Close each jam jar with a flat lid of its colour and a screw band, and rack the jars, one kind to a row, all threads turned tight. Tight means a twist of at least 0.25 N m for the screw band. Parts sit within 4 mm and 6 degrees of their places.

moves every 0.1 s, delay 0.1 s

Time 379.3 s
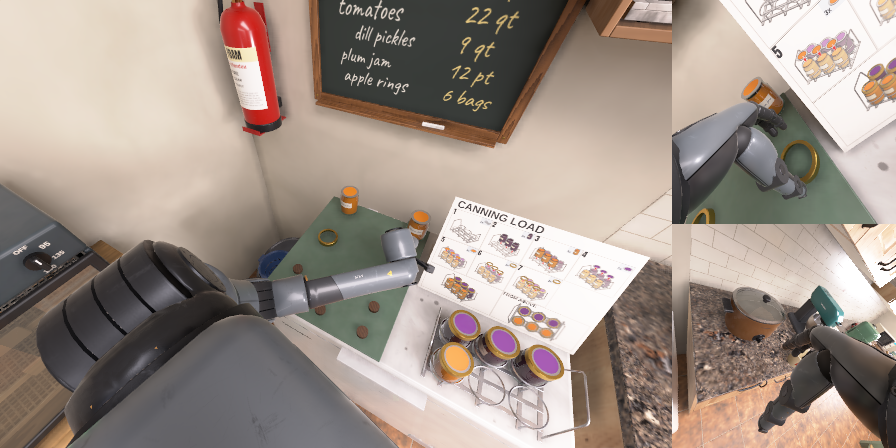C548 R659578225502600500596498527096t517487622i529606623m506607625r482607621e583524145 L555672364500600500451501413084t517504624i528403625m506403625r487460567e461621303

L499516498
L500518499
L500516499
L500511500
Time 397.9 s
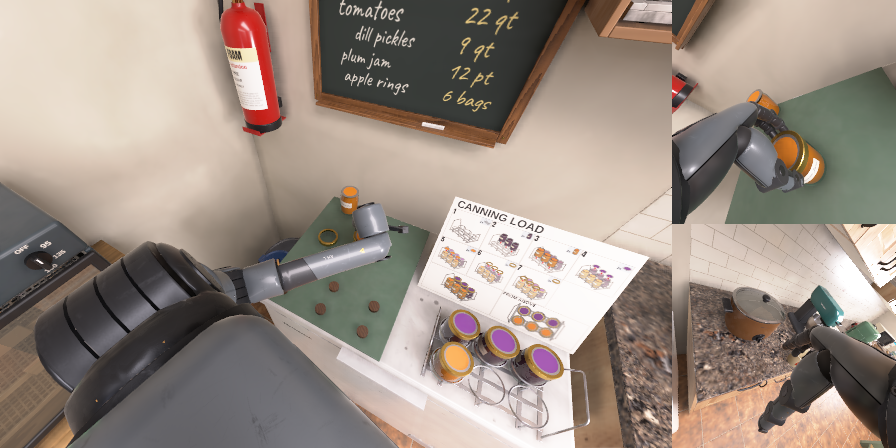C548 R659578225502600501596498527096t517487622i529606623m506607625r482607621e583524146 L526660379500600501486501401064t518493623i527413624m506412624r486457556e444615308

L496509498499543500500e463476512
L496509498499543500500t501466494i499518499e468471517
L495509499498543500500
L495509499498543500500
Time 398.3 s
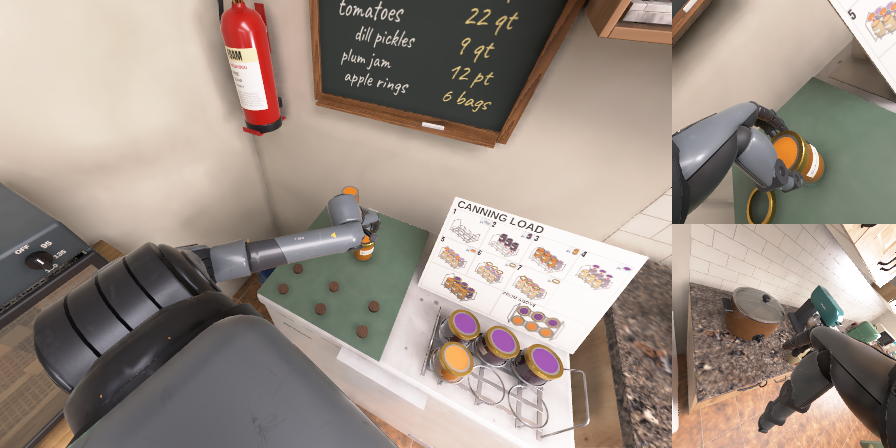C548 R659578225502600501596498527096t517487622i529606623m506607625r482607621e583524146 L526660379500600501429501430064t517493623i527413624m506412624r486457556e431603317

L495509500498542501500
L494510501498541501500
L494510501499540501500
L494509501499538501500e517491516
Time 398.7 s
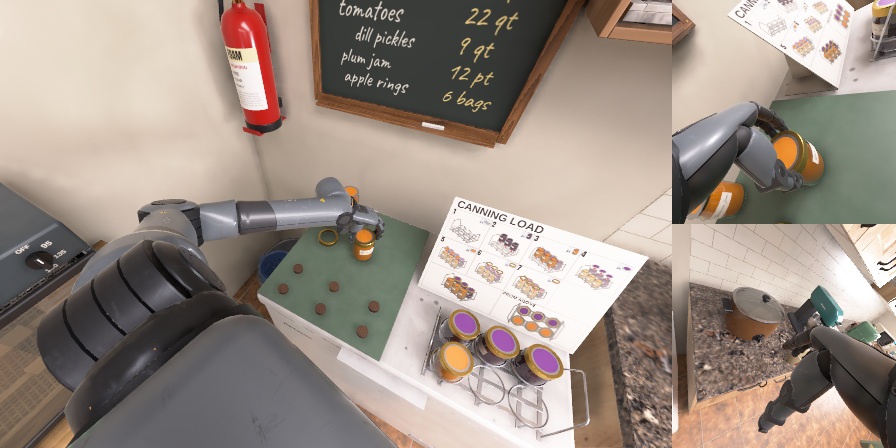C548 R659578225502600501596498527096t517487622i529606623m506607625r482607621e583524146 L525660379500600501401501484064t517493623i527413624m506412624r486457556e430587329

L496508501498526501500e515501508
L497508501498511501500e508503503
Le503502500
hold
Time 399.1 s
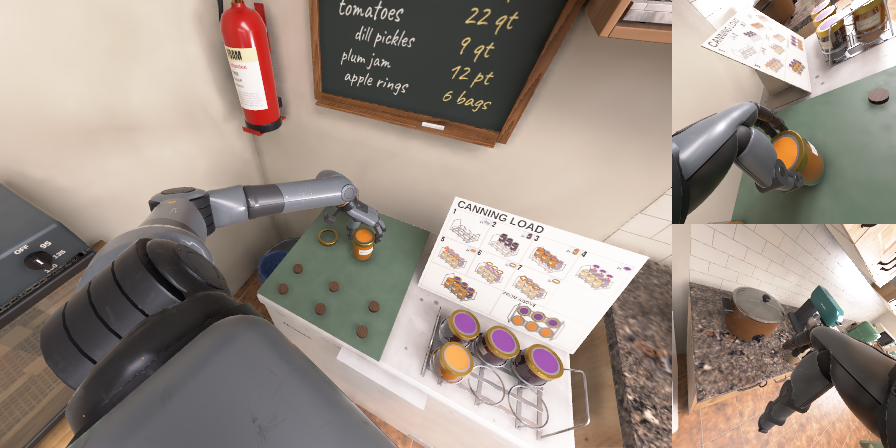C548 R659578225502600501596498527096t517487622i529606623m506607625r482607621e583524146 L525660379501600501400501506064t518493623i527413624m506412624r486457556e434587331

L497510500t501471496i500515499m499515498
L497505500499500501500t500488500i500506500m500507500
L497500500t500501500i500499500m500500501
L497499501i500499500m500499500
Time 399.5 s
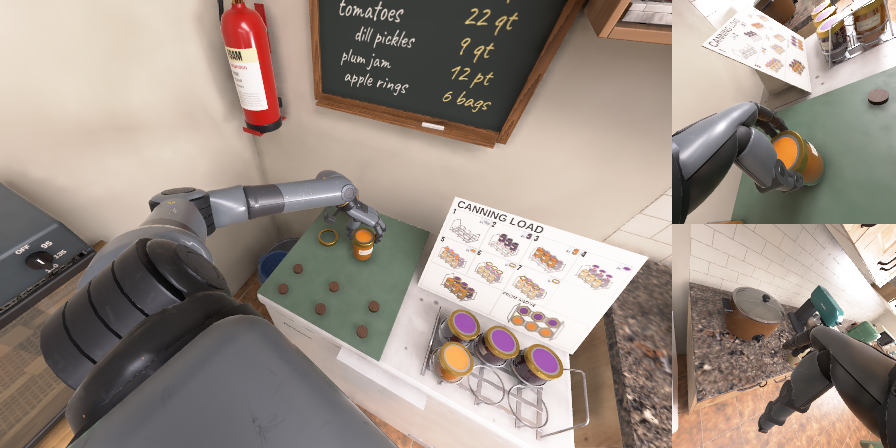C548 R659578225502600501596498527096t517487622i529606623m506607625r482607621e582524145 L524660379500600500400500506066t517494623i527412624m506411625r486457556e433587330

L498499500500501500500t501501500i500498500m500499500
Lt500502500i500498500m500498500
L499499499t500504500i500496500m500496500r500500501
L499496500t500507500i501494500m500493500r500501505
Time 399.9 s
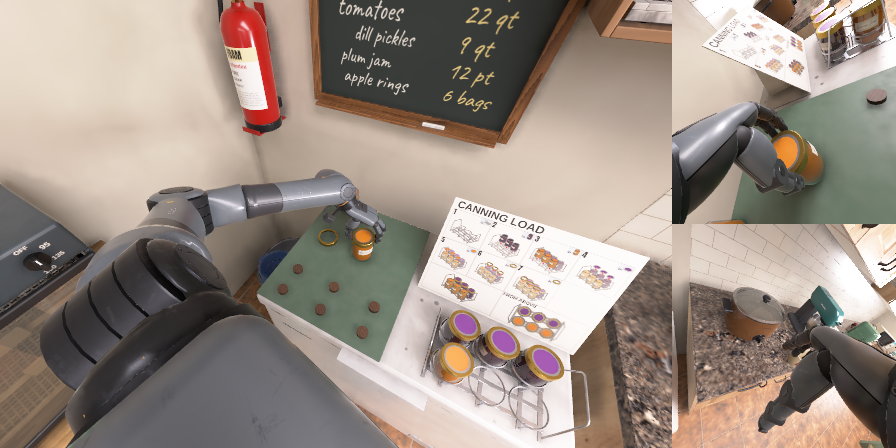C548 R659578225502600500596498527096t517487622i529606623m506607625r482607621e583524145 L524660378500600500400500507073t518497623i528409624m506407625r486457556e433587330

L500492500t500504500m500493500r500503506
L502490501t499502500i500500501m500498500r500502507
L503490501500499500500t499497500i500504500m500502500r500501507
L503493501500487500500t499491500i499510500m500508500
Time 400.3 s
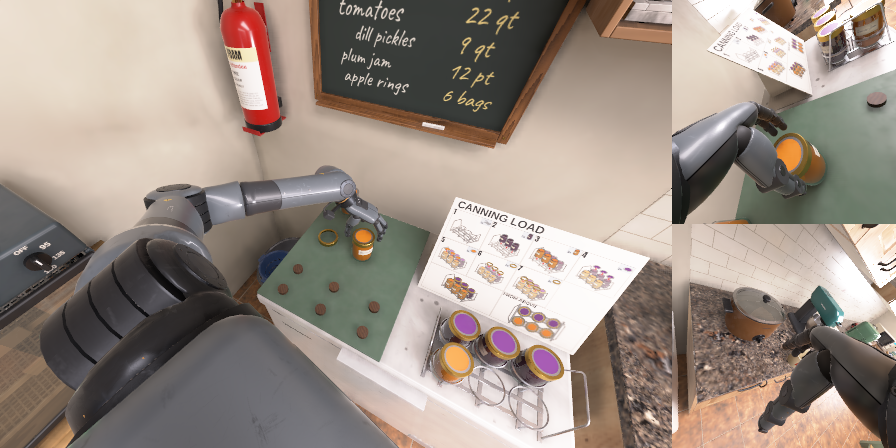C548 R659578225502600500596498527096t517487622i529606623m506607625r482607621e583524145 L524656379500600500400500506080t517501623i528406625m506403625r487460564e432585330

L501498501500472501500t500487500i499512500m500512500
L500500499500465500500t500488500i499511500m500512500
L501499498501463499500t500495500i499506500m500511500
L501500498501462500500t500497500i500503500m500505500
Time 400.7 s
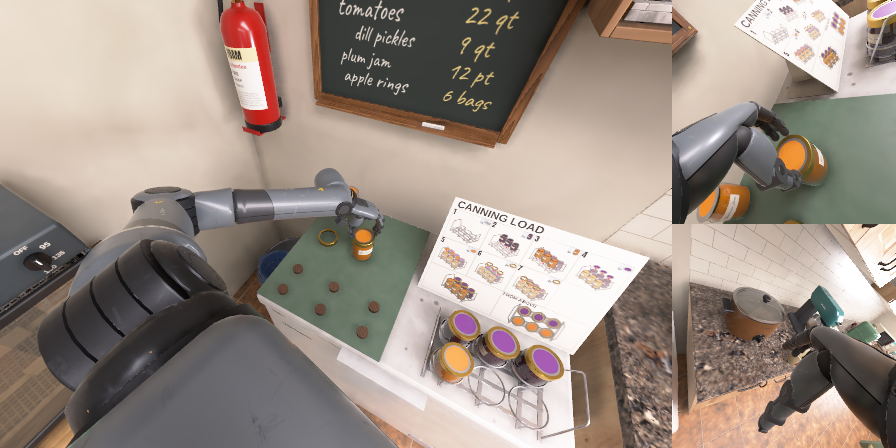C548 R659578225502600500596498527096t517487622i529606623m506607625r482607621e583524145 L525655379500600499408500460054t517488623i527419625m506416625r487460567e427587326

L501501499501462500500t501500500m500501500
L502501500501462500500t501492500i500505500m500503500r500500498
L502500500501462500500t500498500i500501500m500502500r500500499
L501500500501463500500t500494500i500503500m500504500r500500499
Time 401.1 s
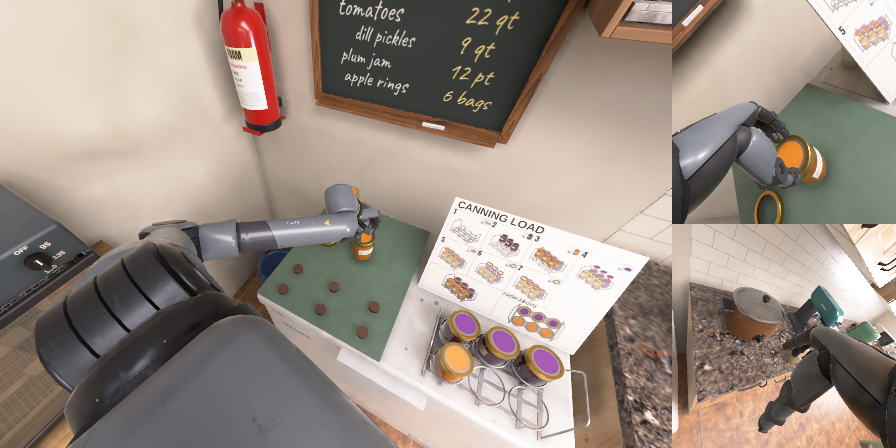C548 R659578225502600500596498527096t517487622i529606623m506607625r482607621e583524145 L525655379501600499445500417046t517484623i526422625m506420625r487460566e430601318

L500500500501463501500t499502500i500498500m500501500r500500501
L500500500501462501500
L501500500500463501500m500499500
L501504500500475501500
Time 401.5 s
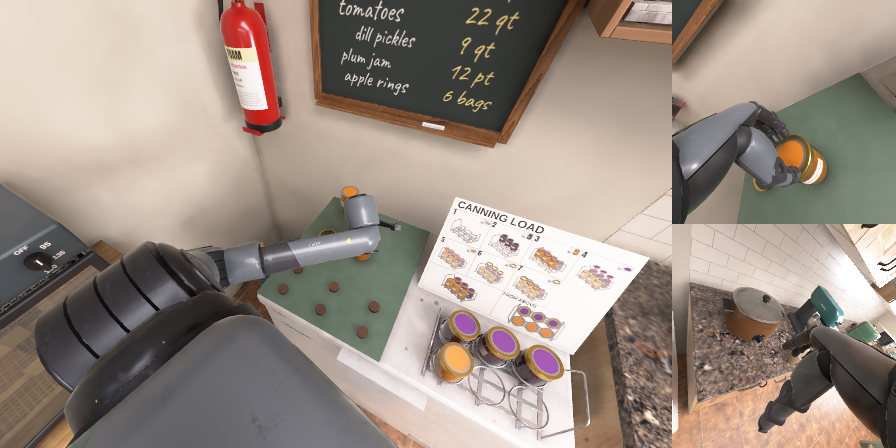C548 R659578225502600500596498527096t517487622i529606623m506607625r482607621e583524145 L525655379501600500498500400047t517485623i526421625m506421625r487460567e442611313

L501509500t500501500
L500512499500498501500
L499514498
L499517498e499501500
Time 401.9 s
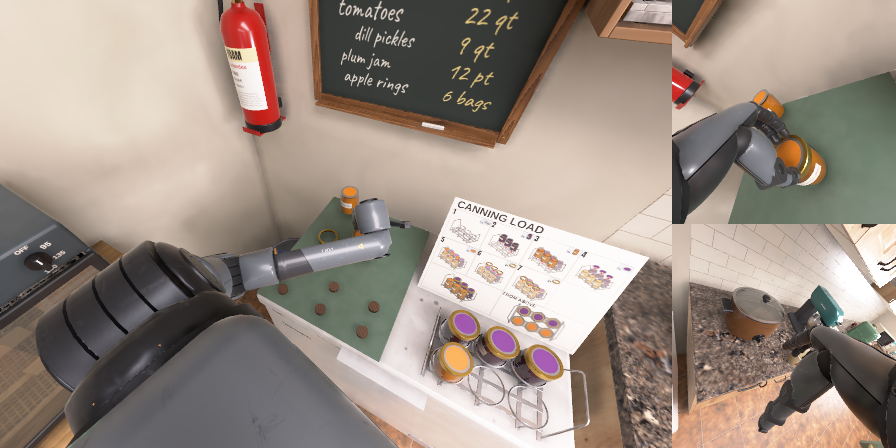C548 R659578225502600501596497527096t517487622i529606623m506607625r482607621e583524146 L526657380501600502507502400048t517486623i527421625m506421623r487460567e446613313

L499520498m500498502
L499521499497506501500
L499520498497513501500
L498521498497517501500m500498503
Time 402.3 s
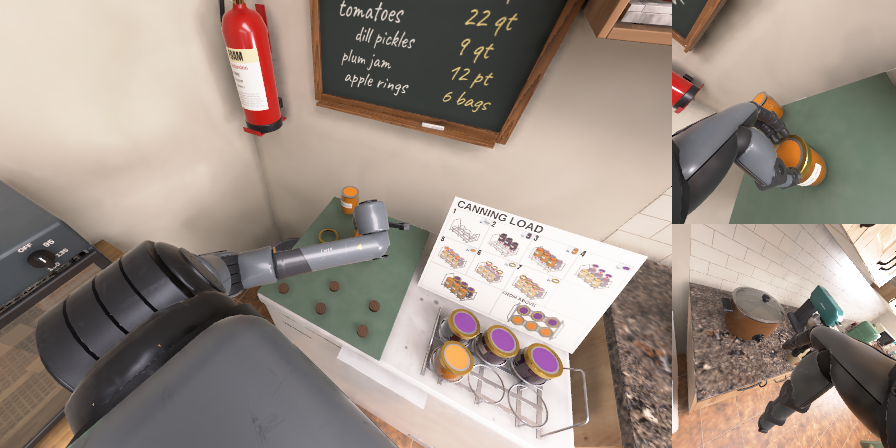C548 R659578225502600501596497527096t517487622i529606623m506607625r482607621e583524147 L526657381501600503498503400049t517486623i527420624m506422623r487460567e443611315

L498521499496520501500m500497503
L499521499496522501500
L499521498497522501500m500496504
L498521497497515501500t496500501
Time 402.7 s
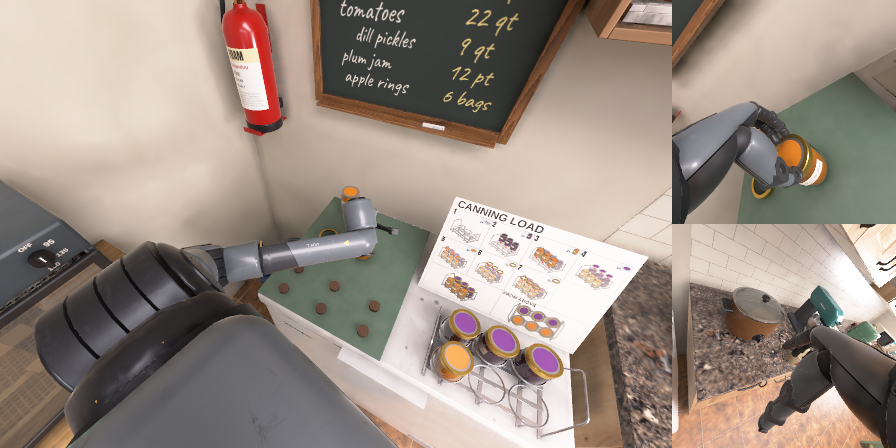C548 R659577225502600501596497527096t517487622i529606623m506607625r482607621e583524147 L526657381501600503470503405049t520486623i527420625m506422623r487460567e437607317

L498521497496507501500t495500501m500496504
Lt494500501m500495504
L498521498496502501500t493501500
hold
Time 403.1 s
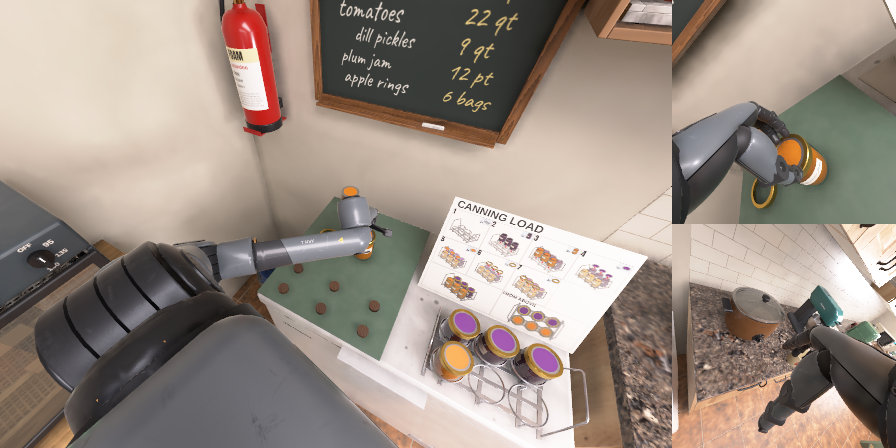C548 R659577225502600501596497527096t517487622i529606623m506607625r482607621e583524147 L526657381501600503465504406048t520485624i527420625m506422624r487460567e436606317

L498516498t492501499m500494503
L498509498t493501499
L499502498t495502499e496495503
L499495499t499502500i500499500m500493503
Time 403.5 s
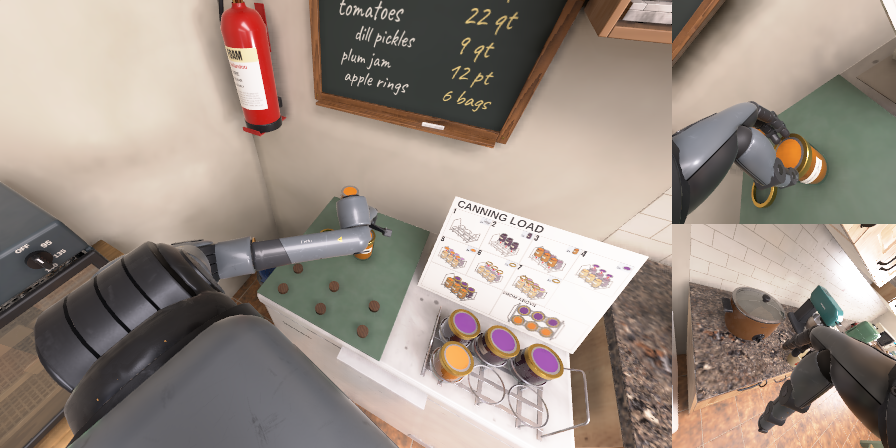C548 R659577225502600501596498527096t517487622i529606623m506607625r482607621e583524145 L525656379500600502464502407050t512486623i527420625m506420626r487460567e434605316

L500495500498499500500t503507500i501493500m500488501
L500496501499497500500t504512500i501488500m500486499
L500499500499495500500t504513500i501487500m500490497
L500500499500495500500m500496498
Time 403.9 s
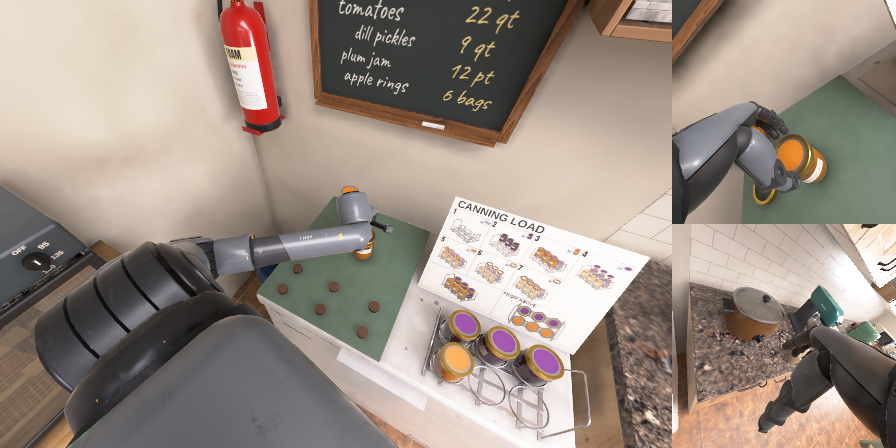C548 R659577225502600500596498527096t517487622i529606623m506607625r482607621e583524145 L525654379500600500468500405073t516497623i528409625m506405626r487460567e435605316

L500500500500495500500t501505500
L500500500500495500500
L500500500500496500500
hold
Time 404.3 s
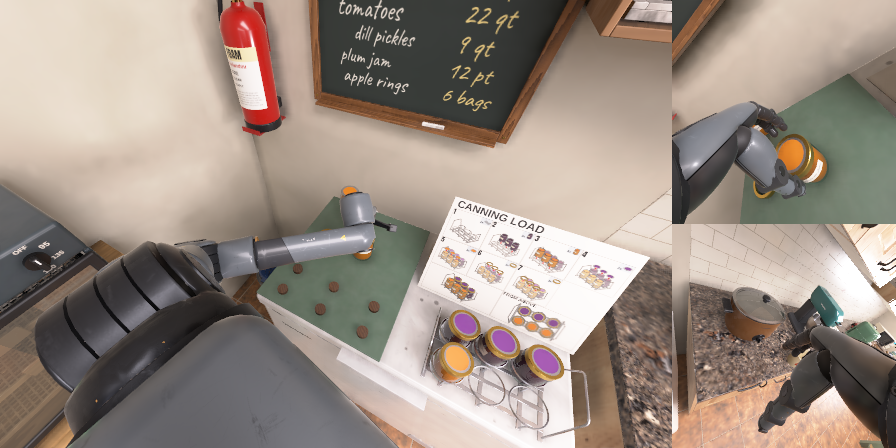C548 R659577225502600500596498527096t517487622i529606623m506607625r482607621e583524145 L525655379501600500475500403080t517502623i528406625m506404625r487460567e436606315

hold
L500504502
L500507504500501501500
L500509503
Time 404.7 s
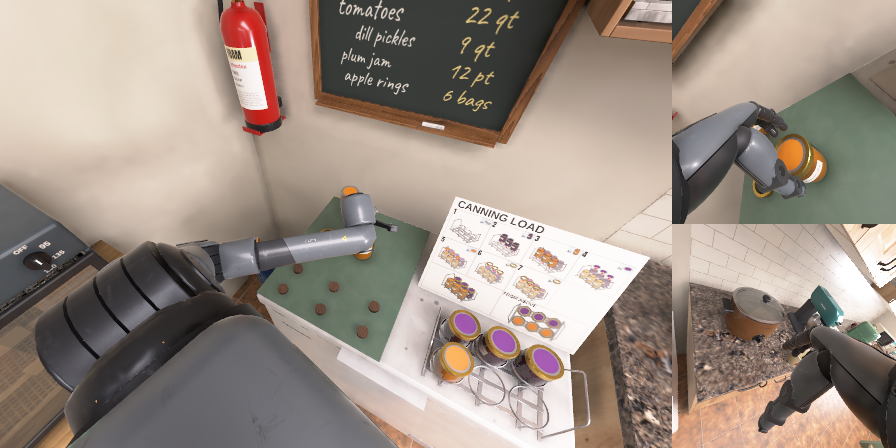C548 R659577225502600500596498527096t517487622i529606623m506607625r482607621e583524145 L525656380500600500475500403080t517502623i528406625m506404625r487460567e437607316

L500511501
L500511500
L500508500t500496500i500503500m500502500
L500504499t500494500i500505500m500505500
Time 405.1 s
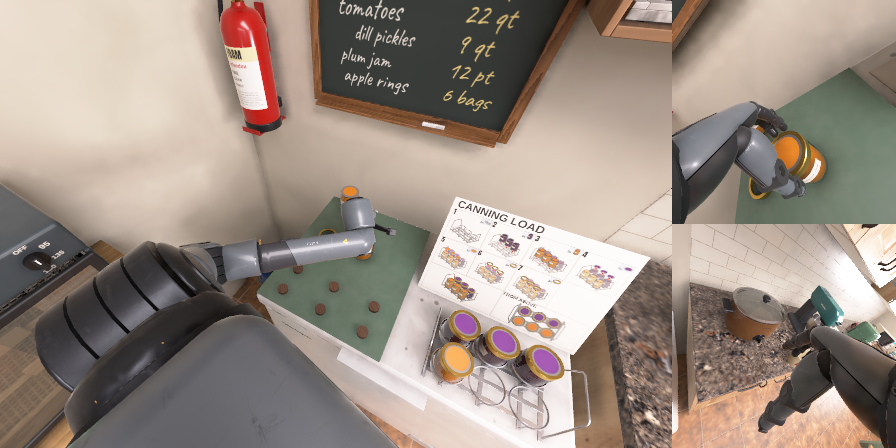C548 R659577225502600500596498527096t517487622i529606623m506607625r482607621e583524145 L525660380500600500475500403079t517501623i528406625m506405625r487460567e438608315

Lt500494500i500505500
Lt500494500i500505500m500505500
Lt500494500i500505500m500505500
Lt500499500i500501500m500505500
L500500500t500493500i500503500m500503499r500500499
Lt501479499i499510500m500508499r500500497
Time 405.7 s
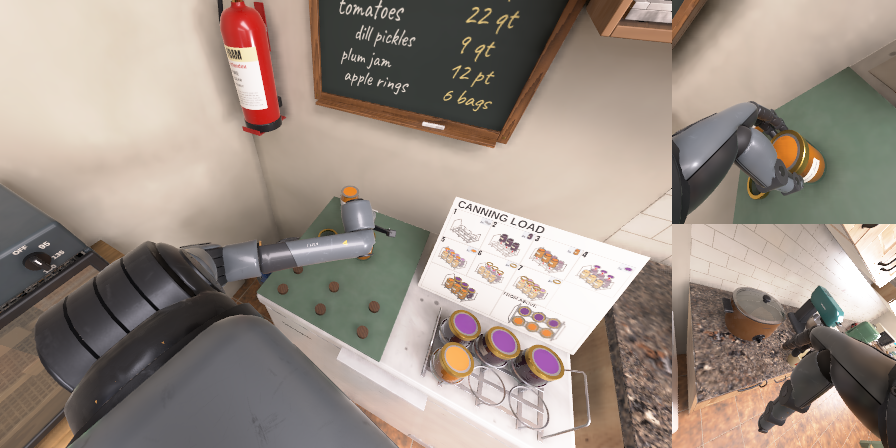C548 R659577225502600500596498527096t517487622i529606623m506607625r482607621e583524145 L525660380500600500475500403068t517495623i527411625m506411625r487460567e437608315

Lt502467496i499516500m500514498
Lt502465495i499517499m500516498r500500497
Lt503464494i499519499m500518497r500500497
Lt503465494r500500497
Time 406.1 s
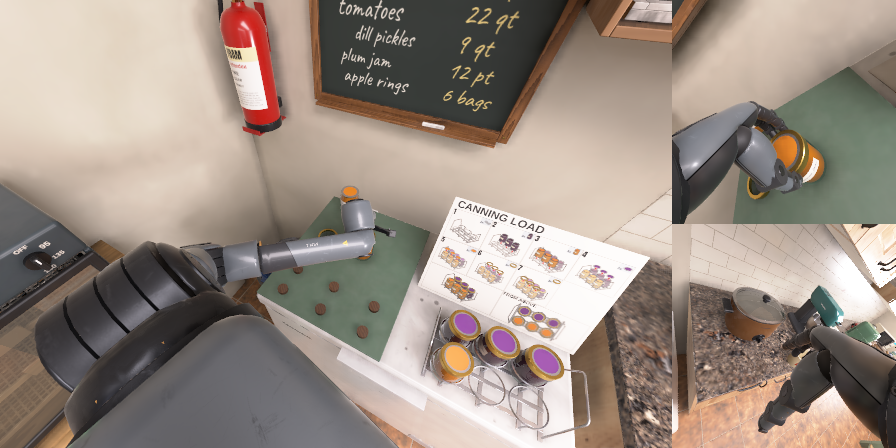C548 R659577225502600500596498527096t517487622i529606623m506607625r482607621e583524145 L525660380500600500475500403065t516493623i527412625m506411624r487460563e438608315

Lr500500497
L500499500r500500497
L500491500
L501481499500501500500r500499497
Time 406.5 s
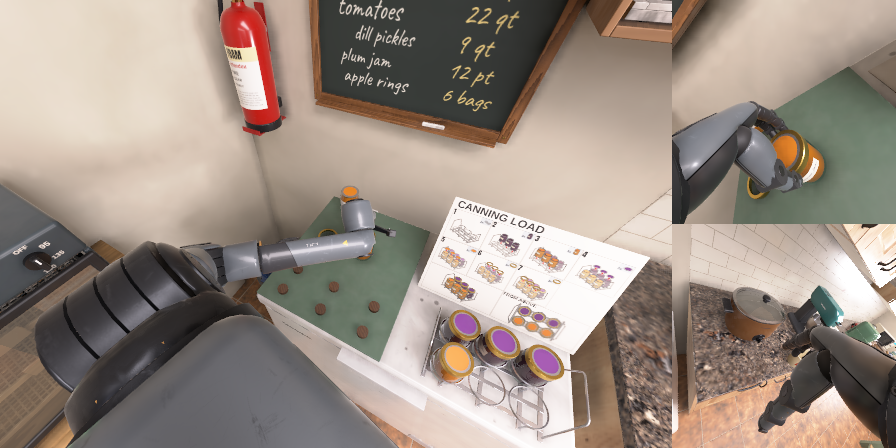C548 R659577225502600500596498527096t517487622i529606623m506607625r482607621e583524145 L525660380500600500475500403064t516493624i527412625m506411624r487460559e437608315

L507468492500503500500
L513459481500506500500e498491508
L519460470500510500500t504465494r500499499e500492508
L525467462500513500500e504497506
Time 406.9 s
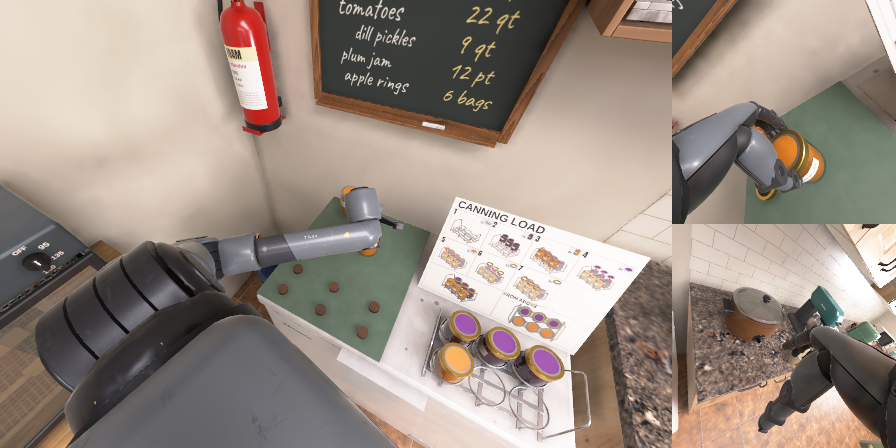C548 R659578225502600500596498527096t517487622i529606623m506607625r482607621e583524145 L530645372500600500466500406064t516493624i527412625m506411624r487458557e436605317

L528474457500514500500e508500504
L530478455500514500500e512502504
L530482455499515500500e515503504
L530484454499515500500e518504505
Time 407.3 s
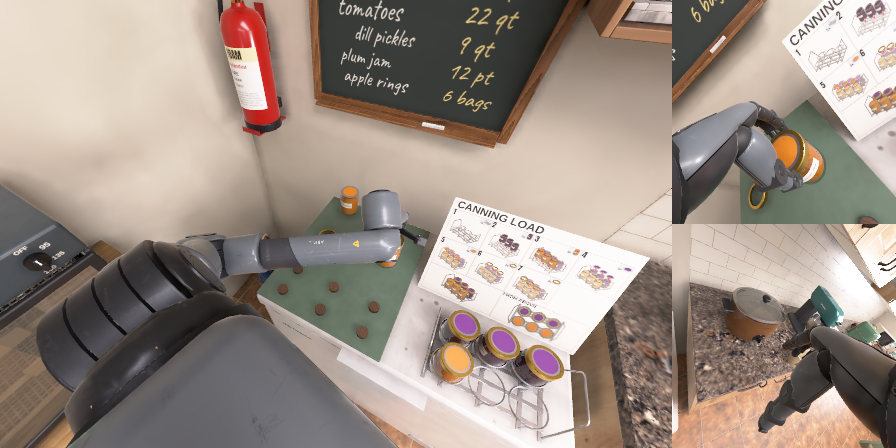C548 R659578225502600500596498527096t517487622i529606623m506607625r482607621e583524145 L543636353499600500446500416064t516493624i527412625m506411624r486458557e441606319

L530486454500515500500e520505504
L530486453500515499500e523505504
L530485454499515500500
L530485453499516500500
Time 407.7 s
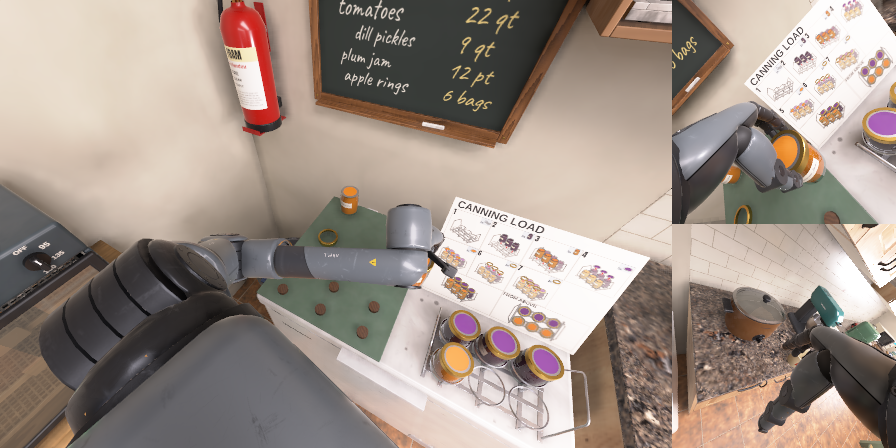C548 R659577225502600500596498527096t517487622i529606623m506607625r482607621e583524145 L556630333499600500429500430064t516493624i527412625m506411624r486458557e452608321

L530486454500516500500
L530486454500515499500
L530486454499515499500
L530486453499515500500e537498500
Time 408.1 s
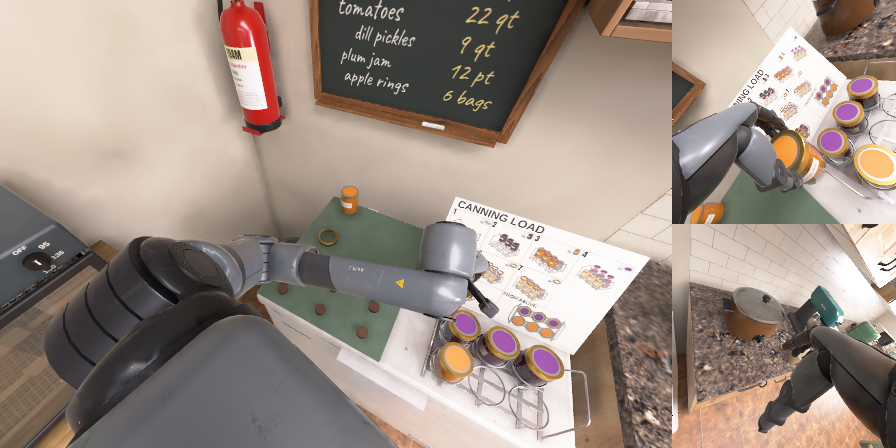C548 R659577225502600500596498527096t517487622i529606623m506607625r482607621e583524145 L570625313500600500414500448064t516493624i527412625m506411624r486458557e466609321

L530489453500515500500e538496499
L530493453500515500500e537497495
L529502454499515500500e533499492
L528511456499515499500e528500490
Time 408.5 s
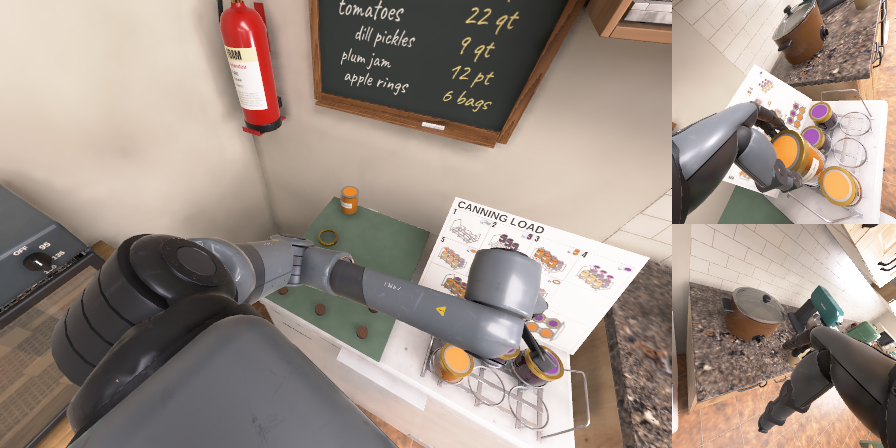C548 R659578225502600500596498527096t517487622i529606623m506607625r482607621e582524145 L583623292499600500405499469064t516493624i527412625m506411624r486458557e483608320

L522526463500512499500e517504489
L516538472500509499500
L509544484499505499500
L503543494499502499500
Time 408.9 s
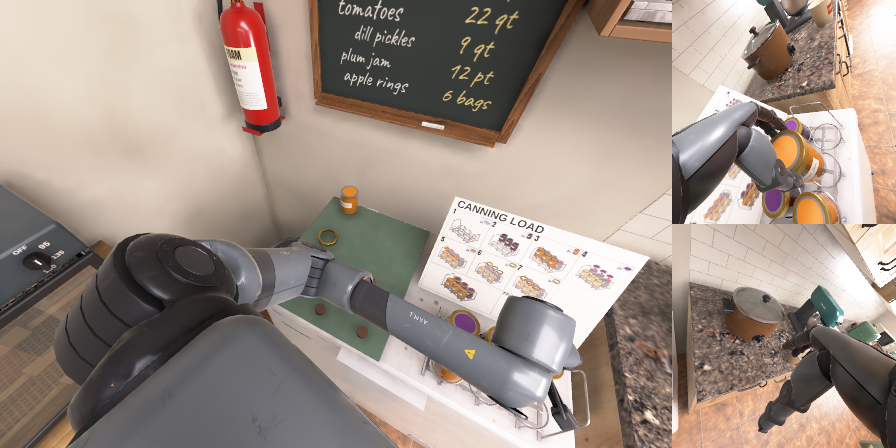C548 R659578225502600500596498527096t517487622i529606623m506607625r482607621e582524145 L591638280499600500401499483064t516493624i527412625m506411624r486458557e488610315

L499535499
L498523501
L499511501
hold
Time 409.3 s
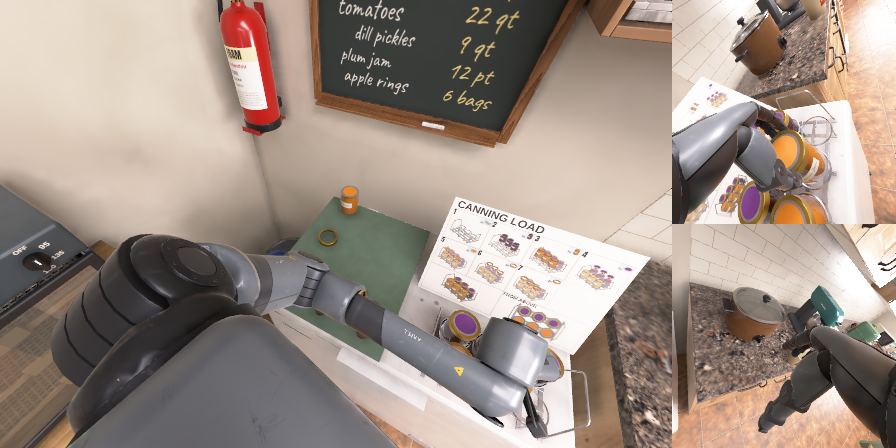C548 R659578225502600500596498527096t517487622i529606623m506607625r482607621e583524145 L591649280500600500401500484064t516493624i527412625m506411624r486458557e485612312

hold
hold
L499500501
L498505501
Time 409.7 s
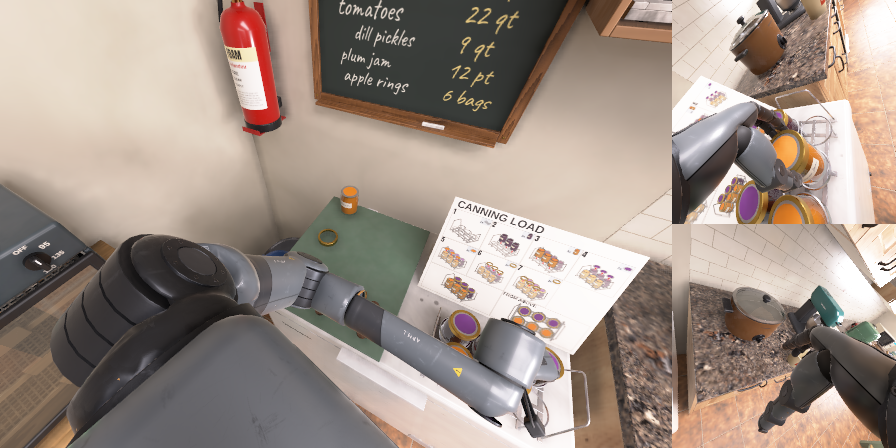C548 R659578225502600500596498527096t517487622i529606623m506607625r482607621e582524145 L591650280500600500401500483064t516493624i527412625m506411624r486458557e485613312

L497510502
L498514501
L499515501
L500515500
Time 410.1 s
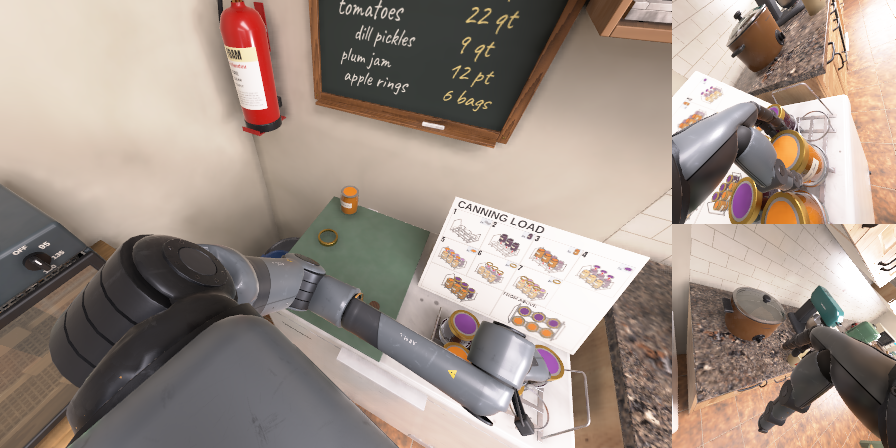C548 R659578225502600500596498527096t517487622i529606623m506607625r482607621e583524145 L591656280500600500401500483064t516493624i527412625m506411624r486458557e483614311

L499514500
L499511499
L499507499
L500503500
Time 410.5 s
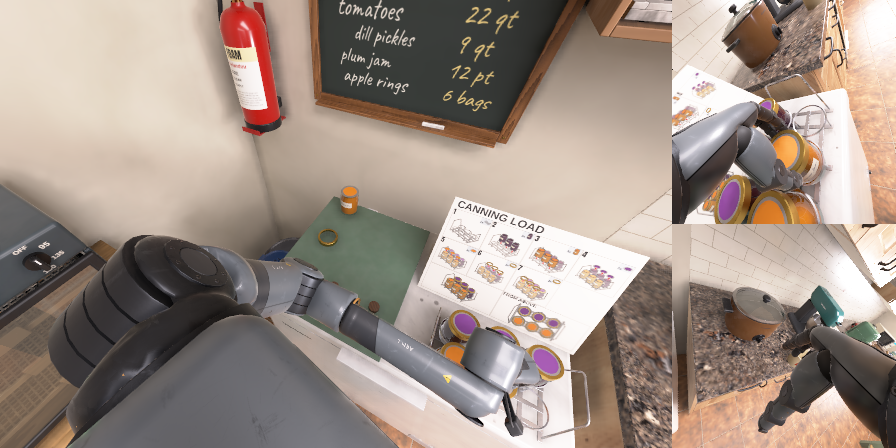C548 R659578225502600500596498527096t517487622i529606623m506607625r482607621e582524145 L591661280500600500401500483064t516493624i527412625m506411624r486458557e482615310

hold
Lt505465494m500517498r500499500
hold
L500499500
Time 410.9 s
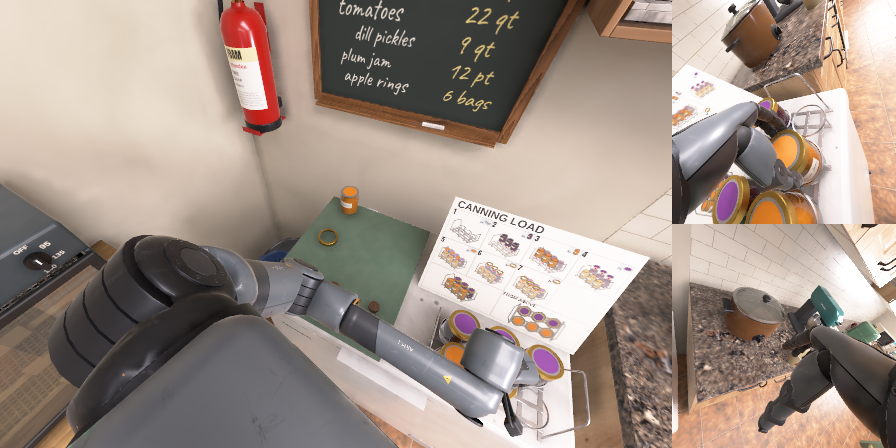C548 R659578225502600500596498527096t517487622i529606623m506607625r482607621e583524145 L591661280500600500401500483064t517493624i527412625m506411625r486457557e483615310

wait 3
Lt503470496i499516499m500514498
L499501500t501487500i499507500m500506500
Lt500501500i500499500m500499500
L499501500500501500500t500501500i500499500
Lt500501500i500498500m500498500
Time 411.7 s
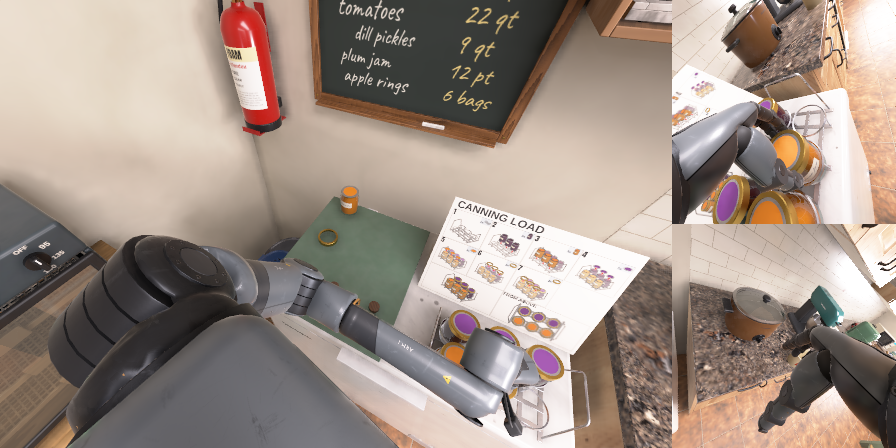C548 R659578225502600500596498527096t517487622i529606623m506607625r482607621e583524145 L591661280500600500401500484068t517495624i527411625m506410625r486457557e483615310

L499501500500500500500t500502500i500498500m500498500
Lt500504500i500496500m500496500
Lt500506500i501495500m500494500r500502504
Lt500504500i500497500m500496500r500501505
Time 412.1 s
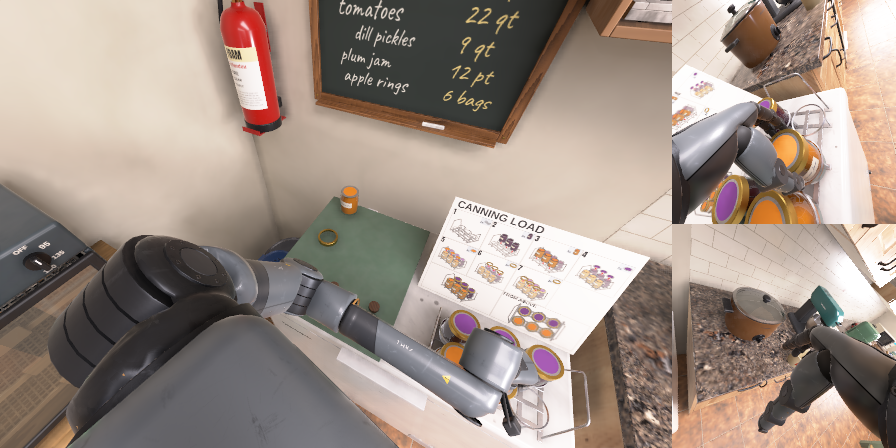C548 R659578225502600500596498527096t517487622i529606623m506607625r482607621e583524145 L591662280500600500401500484074t517498624i528407625m506407625r486457557e482615310

Lt500501500i500500501m500500499r500501505
L500499500i500502500m500503500r500501505
L500492500m500503500r500501505
L500483501r500501504
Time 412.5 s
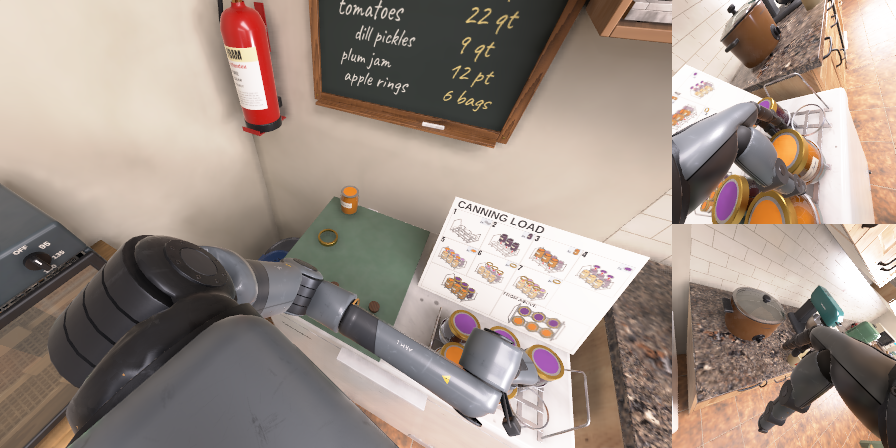C548 R659578225502600500596498527096t517487622i529606623m506607625r482607621e583524145 L590661280500600500401500484077t517500624i528407625m506406624r487459563e482615310

L499472503500499500500
L495464507500498500500
L485464518500494500500
L475469530500490500500t500503500i500497500m500497500
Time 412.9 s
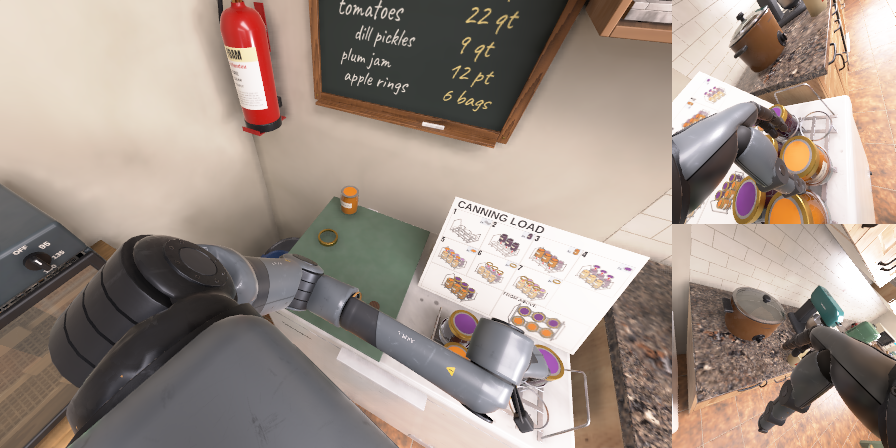C548 R659578225502600500596498527096t517487622i529606623m506607625r482607621e582524145 L589648283500600500402500482077t517500624i528407625m506407625r487460566e480613314

L468481538500487500500i500496500m500496500e469496514
L464494543500486501500
L463504545500485501500t500501500
L464510545500485500500
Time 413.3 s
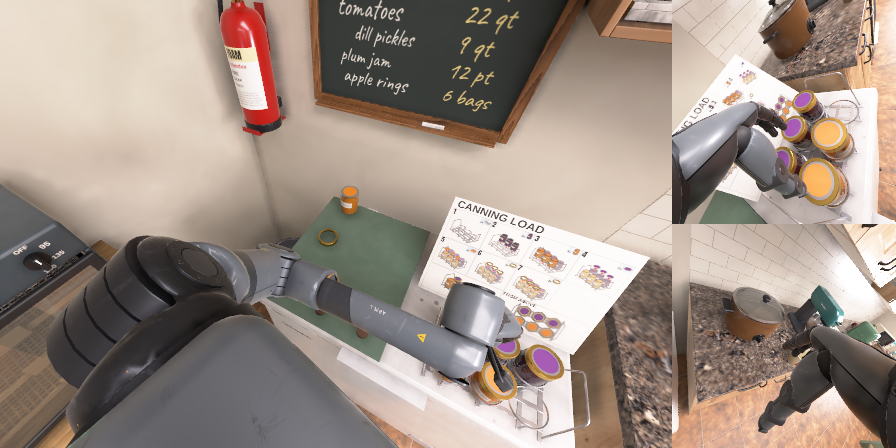C548 R659578225502600500596498527096t517487622i529606623m506607625r482607621e583524145 L575642299500600500407500463083t517503624i528404625m506403625r487460566e465612318

L464513544500486500500
L464514543501486501500
L464514543500485501500e463491499
L464514544500485501500e465489499
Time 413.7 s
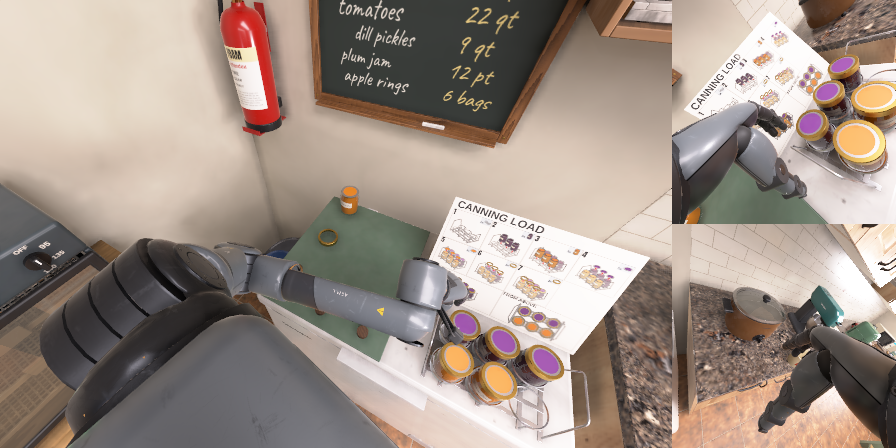C548 R659578225502600501596498527096t517487622i529606623m506607625r482607621e583524145 L559647319500600500418500443084t517503624i528404625m506403625r487460566e447609317

L464514544501486500500e467490497
L464514543501486500500e470490496
L464514543500486501500
L464514543500486501500
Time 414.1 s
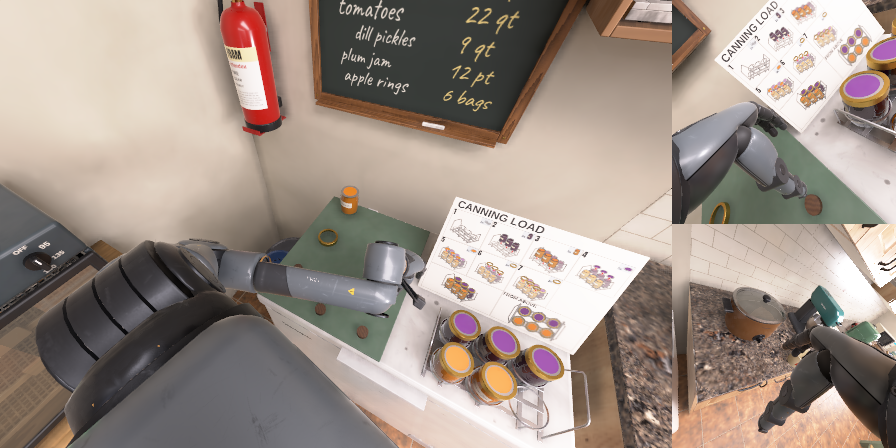C548 R659578225502600500596498527096t517487622i529606623m506607625r482607621e583524145 L543653338500600500432500427084t517503624i528404625m506403625r487460566e434605316

L464514543501486500500
L464514544501485500500
L464514544500485500500e486491498
L464514543500486500500
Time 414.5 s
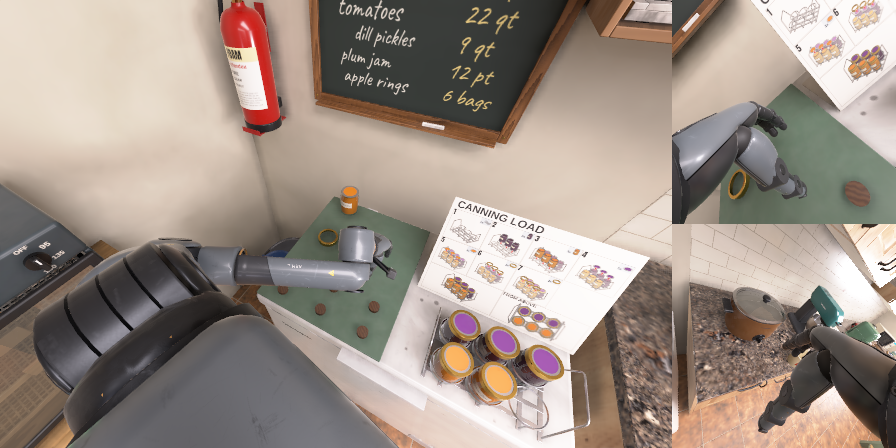C548 R659578225502600500596498527096t517487622i529606623m506607625r482607621e583524145 L527659357500600500449500414084t517503624i528404625m506403625r487460566e426601314

L464514543501486500500
L464514543501486501500
L465513543500486501500
L465513542500486500500e500498502
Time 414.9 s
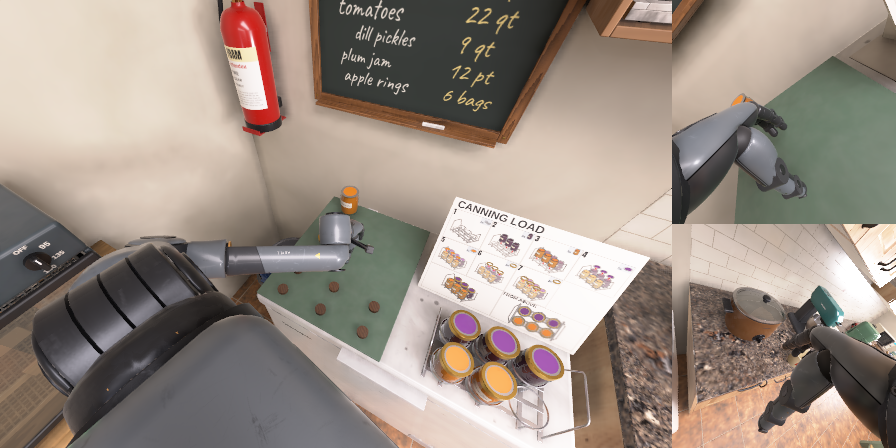C548 R659577225502600500596498527096t517487622i529606623m506607625r482607621e583524145 L511665376500600500469500405084t517503624i528404625m506403625r487460566e423599313

L467512540501486500500e501498503
L470511535501488500500
L478508526501491500500
L487505516500494500500
